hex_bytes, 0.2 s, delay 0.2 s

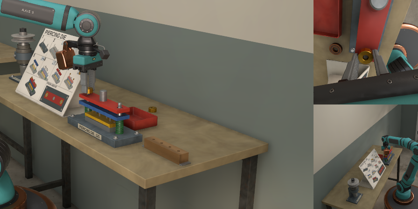R -224 458 1757, 0 100 0, -48 0 -88, 31. Base. Camera 590, 1 28 96, 100 -3 0

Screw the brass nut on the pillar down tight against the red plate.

7FC7FC8018027FFD5BFFF800800800
